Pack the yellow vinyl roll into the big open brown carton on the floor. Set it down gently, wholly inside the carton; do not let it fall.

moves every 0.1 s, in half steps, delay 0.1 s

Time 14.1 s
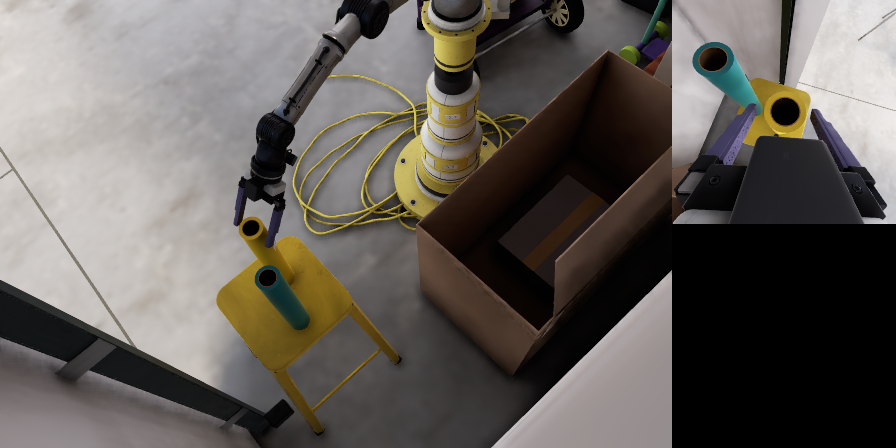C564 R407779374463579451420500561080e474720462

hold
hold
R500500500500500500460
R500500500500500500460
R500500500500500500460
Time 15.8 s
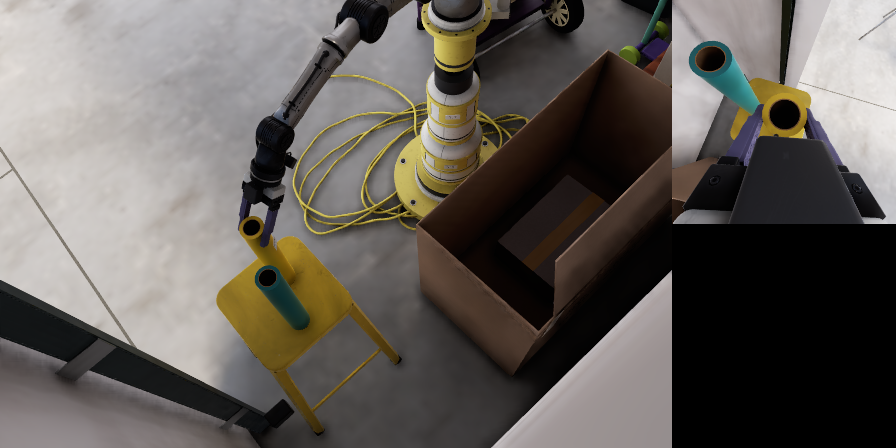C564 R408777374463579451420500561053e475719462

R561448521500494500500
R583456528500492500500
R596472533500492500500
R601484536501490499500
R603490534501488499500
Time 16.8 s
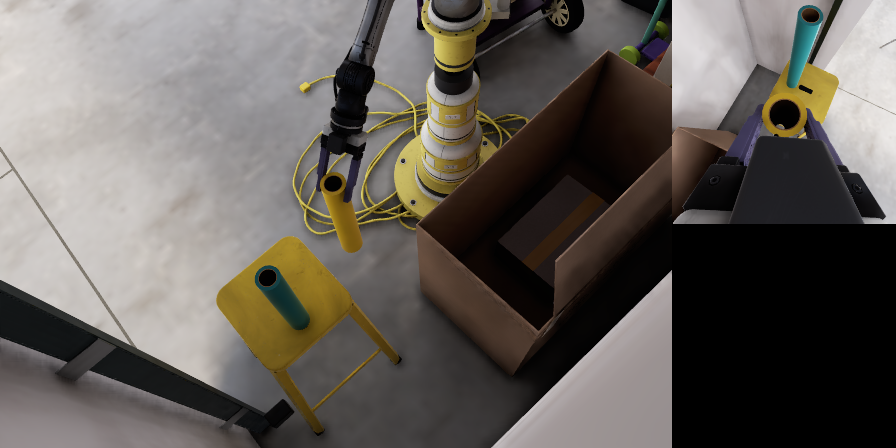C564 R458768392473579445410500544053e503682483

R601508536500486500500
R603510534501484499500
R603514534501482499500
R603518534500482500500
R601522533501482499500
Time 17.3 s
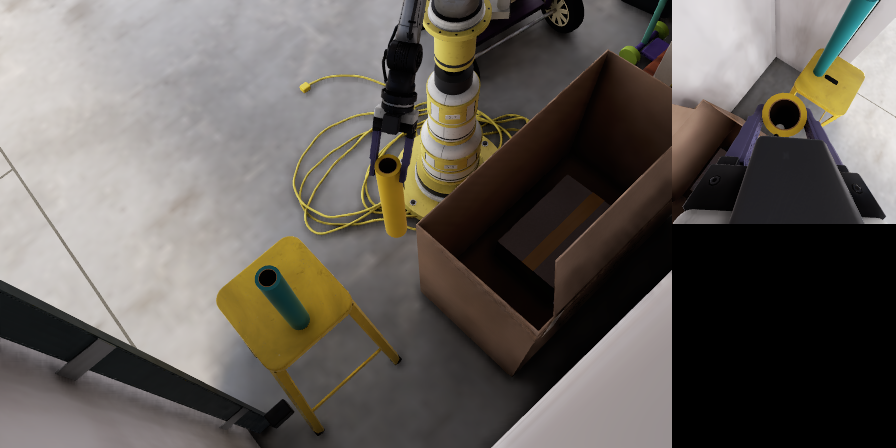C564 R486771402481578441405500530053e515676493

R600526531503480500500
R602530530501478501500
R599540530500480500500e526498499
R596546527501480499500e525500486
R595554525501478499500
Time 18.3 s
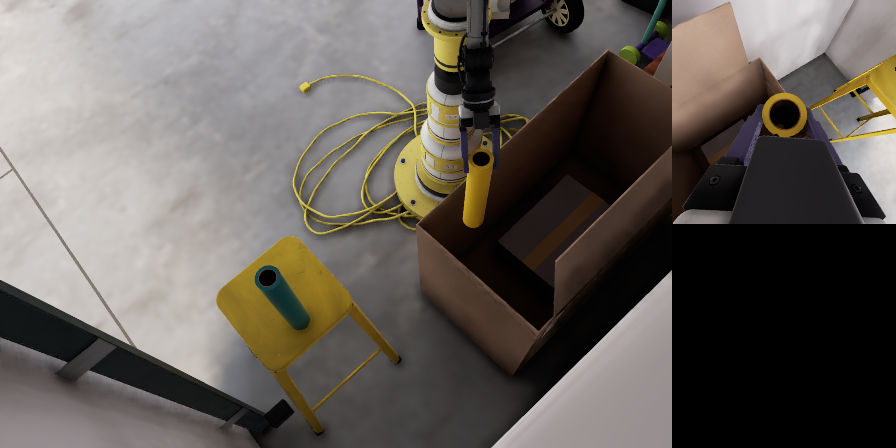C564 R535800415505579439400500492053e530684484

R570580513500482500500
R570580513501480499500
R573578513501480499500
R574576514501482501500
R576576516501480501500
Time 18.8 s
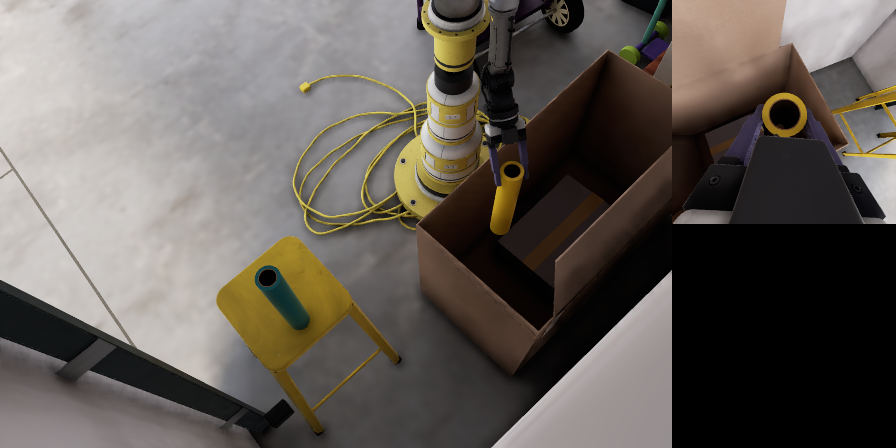C564 R555822419515579440403500475053e542701470

R577576514501480499500
R577574514501480499500
R577572514500480500500
R576570516500480500500
R571568514500482500500
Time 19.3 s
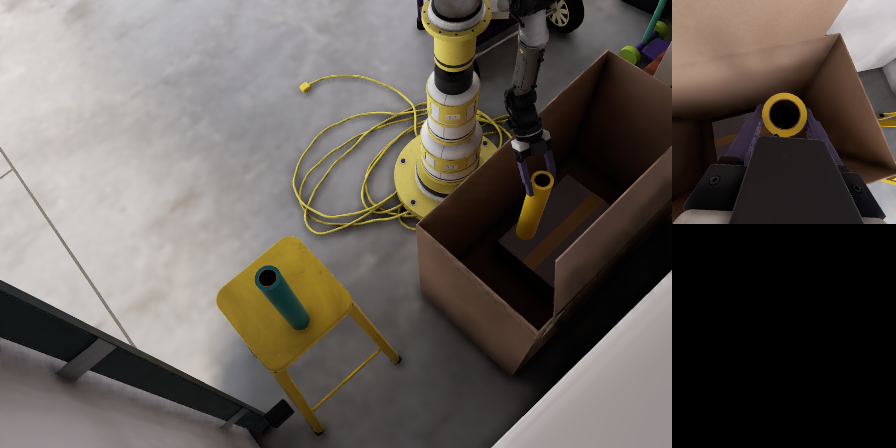C564 R576843423526579444409500458053e557721464

R557554510500486500500
R541538509501490501500
R521518505
R506504500
hold
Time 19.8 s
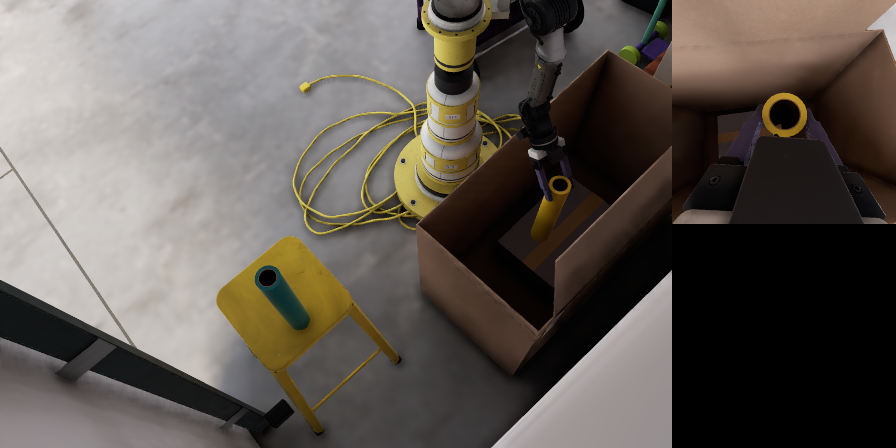C564 R586852425530579447413500451053e564730464

hold
R514514504499498499500
R529534506499494499500
R543556510500490500500
R552568510501488501500
R553578512501488501500
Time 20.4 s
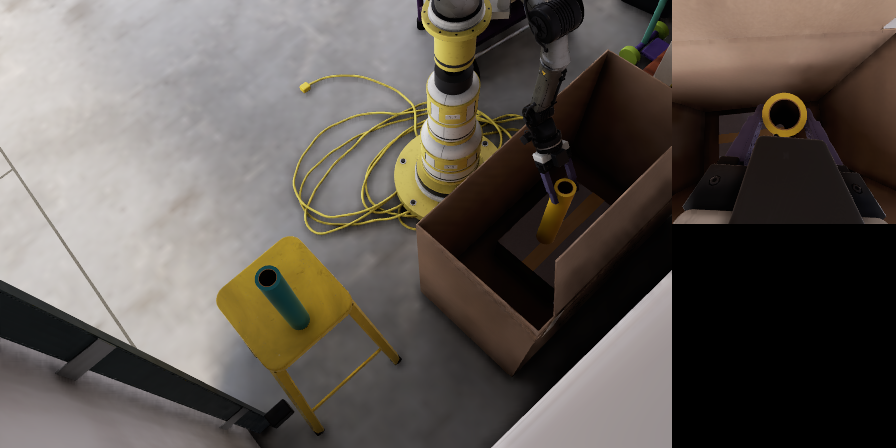C564 R593861427533579448416500446053e570741464

R550584511500488500500
R545590511500488500500
R538590509500488500500
R528588507500492500500
R518586505
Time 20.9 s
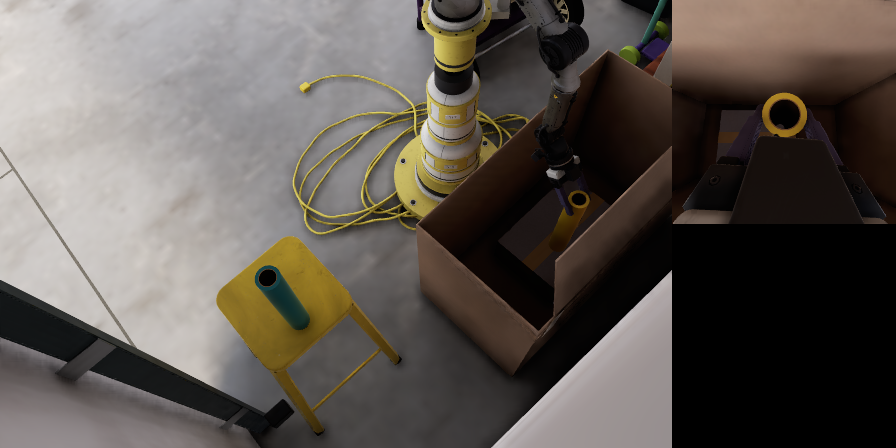C564 R605885429538579452422500437053e577766465

R511574503
R504558502
R503540500
R499528501
R500512500
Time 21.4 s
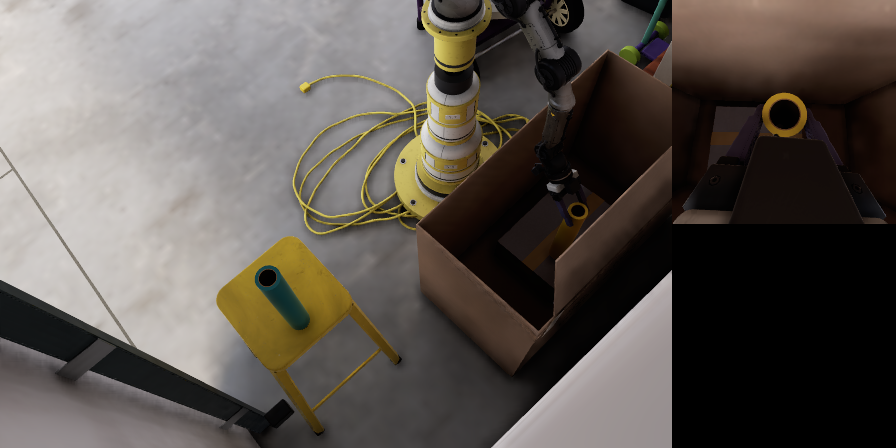C564 R608902430539579452422500437053e577781468

hold
R500498500
hold
hold
R500502500
R500506500
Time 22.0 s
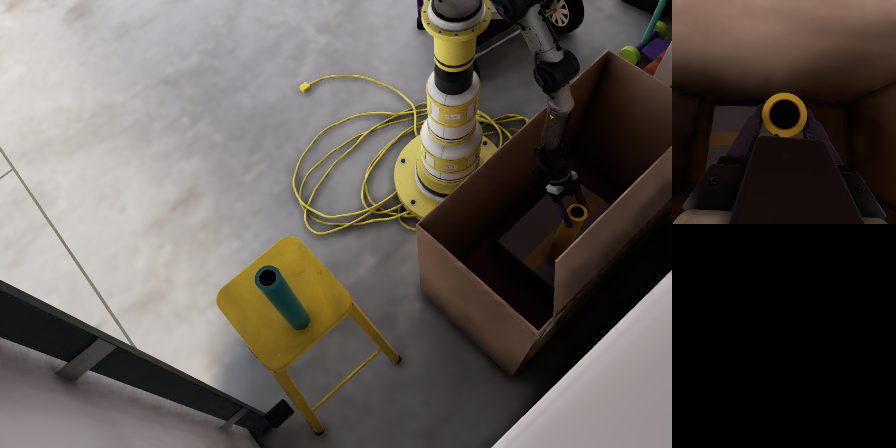C564 R608903430538579452422500437053e577782468

R500508500
R500506500
R500506500
R500508500
R500508500
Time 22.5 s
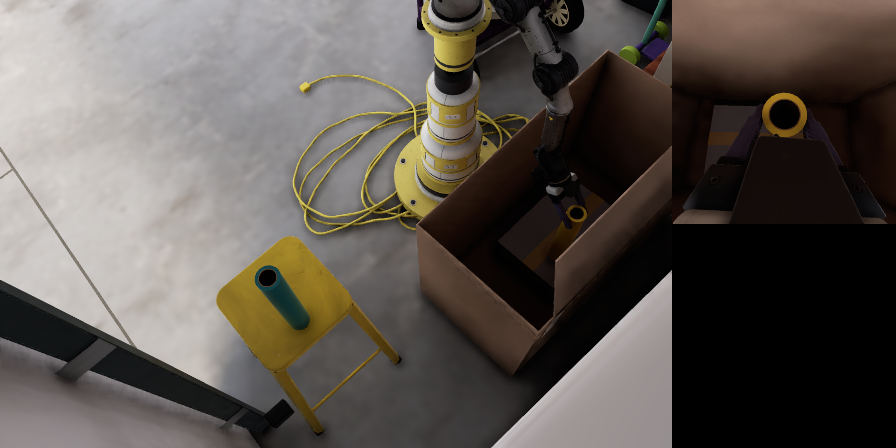C564 R608906430538579452422500437053e577784468

R500506500
R500506500
R500506500
R500506500
R500506500
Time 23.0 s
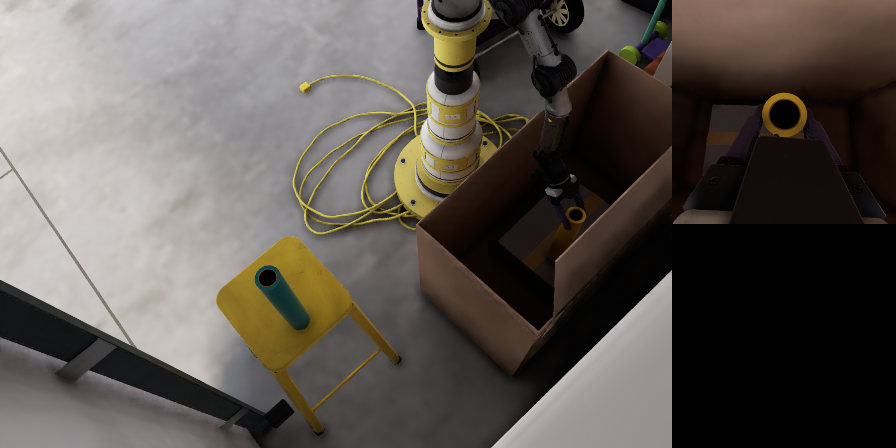C564 R608908430538579452422500437053e576787469

R500508500
R499508501
R499498501
hold
hold
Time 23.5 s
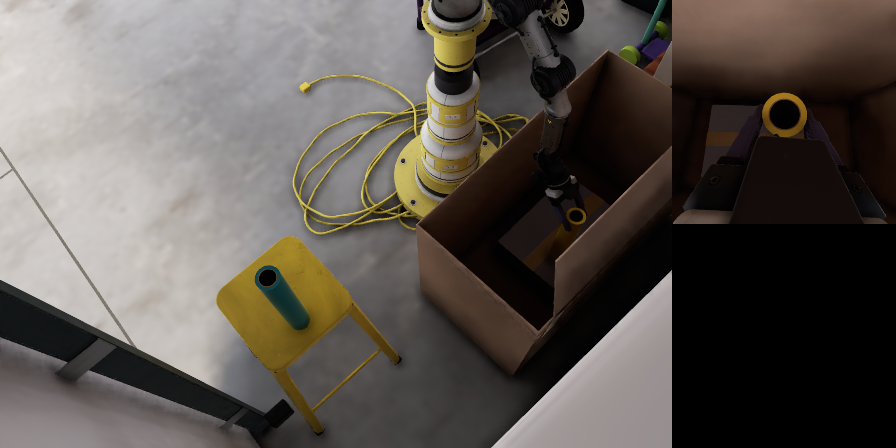C564 R608908430538579452422500437053e576787469

R500500500
hold
hold
R499500501500500500527
hold
hold
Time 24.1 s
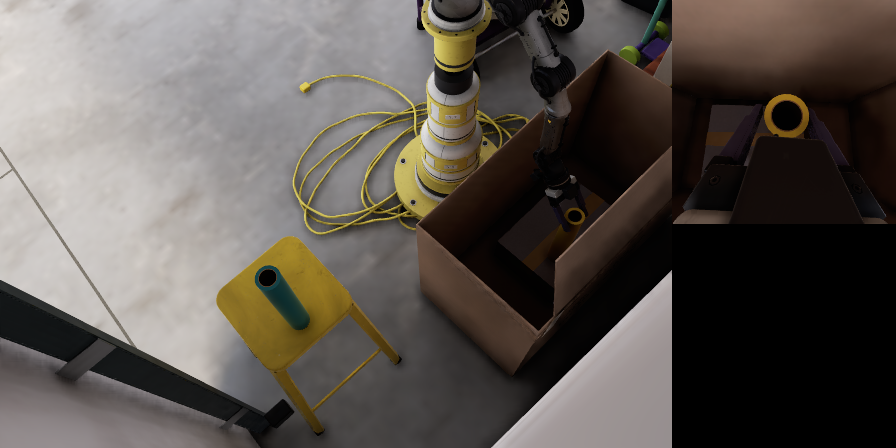C564 R608908430539579452422500437076e576787469

hold
hold
R500490500
R500474500
R501454499
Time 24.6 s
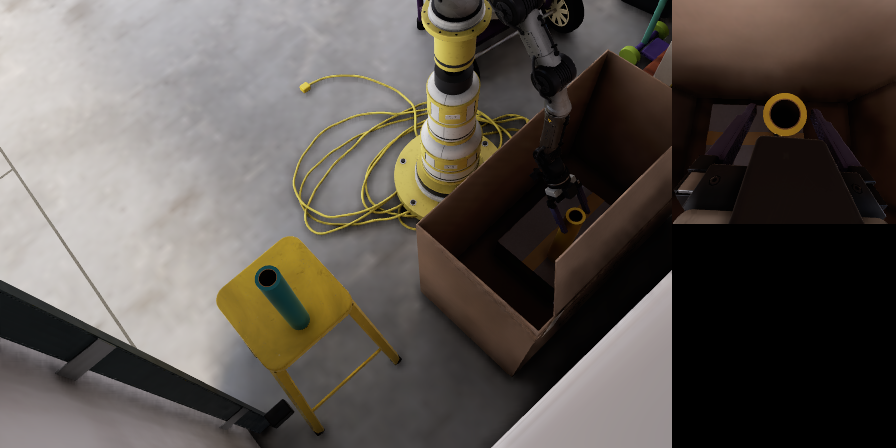C564 R607906430538579452422500437080e576784468

R500440500
R500422500
R500410500
R501402499
R501402499
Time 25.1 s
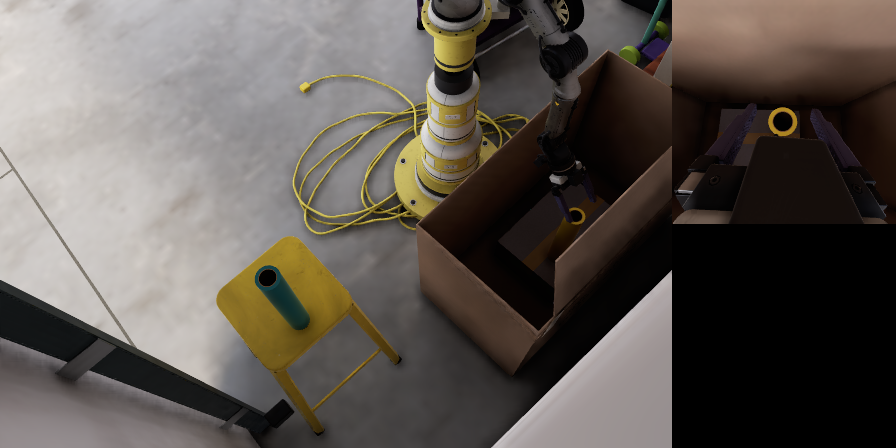C564 R607884430539579452422500437080e578762466

R501402499
R500402500
R500406500
R500414497
R500434497
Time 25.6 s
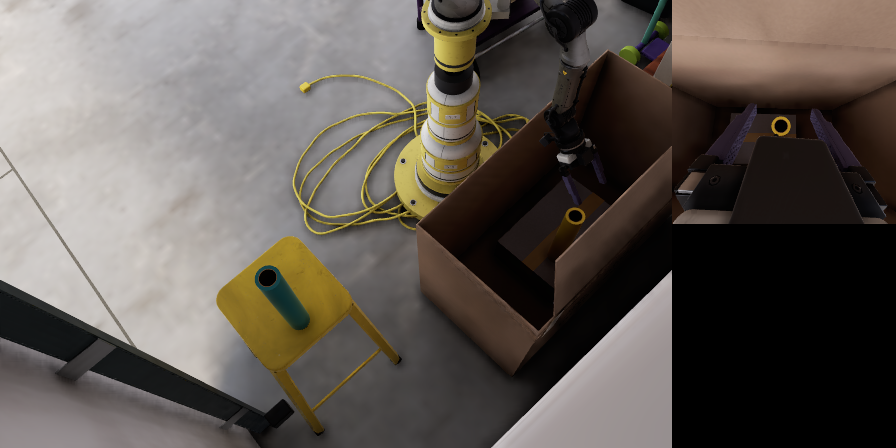C564 R607858430539579452422500437080e576736469

R500454500
R500476500
R501492499
hold
hold
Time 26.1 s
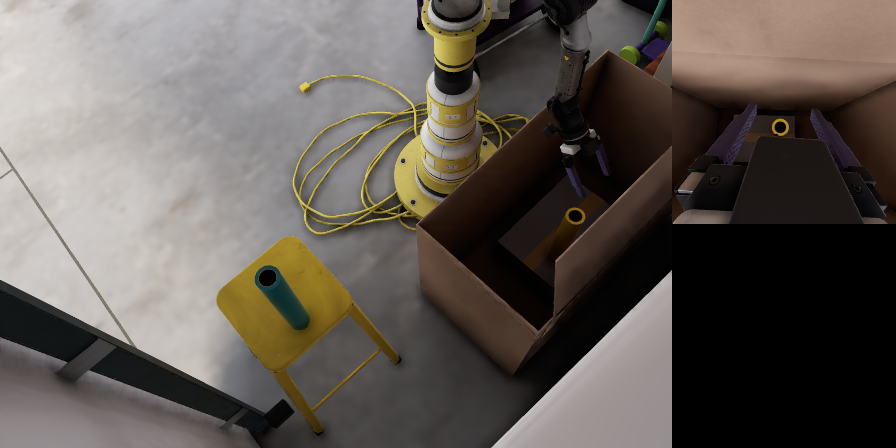C564 R607851430538579452422500437080e575730470

hold
hold
hold
hold
hold
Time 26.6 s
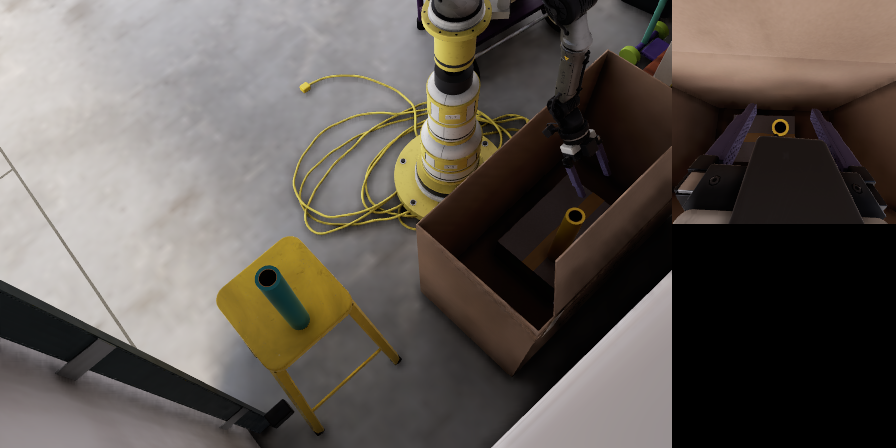C564 R607851430538579452422500437080e575730470

hold
hold
hold
hold
hold
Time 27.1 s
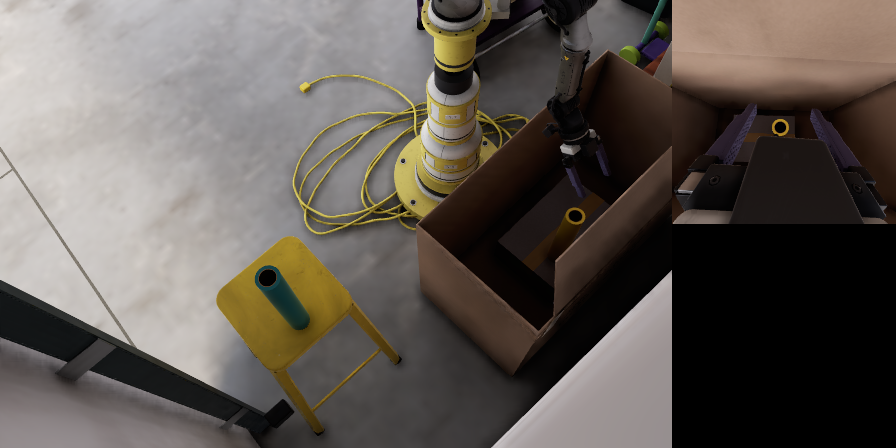C564 R607851430538579452422500437080e575730470

done
